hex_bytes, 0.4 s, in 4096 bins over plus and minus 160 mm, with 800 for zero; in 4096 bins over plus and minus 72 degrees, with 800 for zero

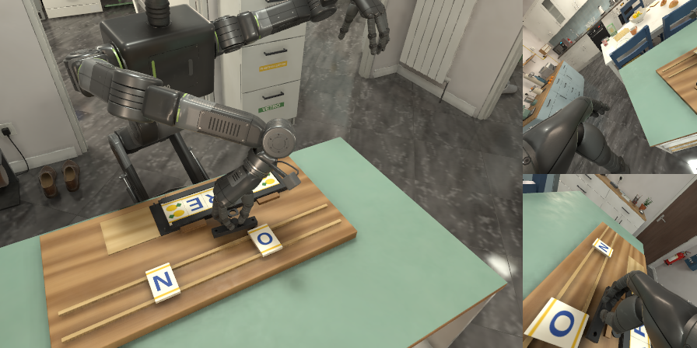R -46 628 534, -1 100 -1, -92 -1 -39, 9, tips 15 32 124, 23 56 125, 6 57 125, -10 40 62, -21 40 56. L 268 382 956, 0 100 0, -62 0 78, 96, tips 15 12 123, 21 -106 124, 4 -106 125, -13 -107 122, -28 -104 102. Base. Camera 1532, 2 67 74, 100 -2 0

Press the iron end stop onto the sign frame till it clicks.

6A19FF6C27FF80A53CFFF80B8527CF7FD7E37E97FF7CF7E48018007EB7F88037ED800800800800800800000800800800800800800800800800800800800800800800800800800
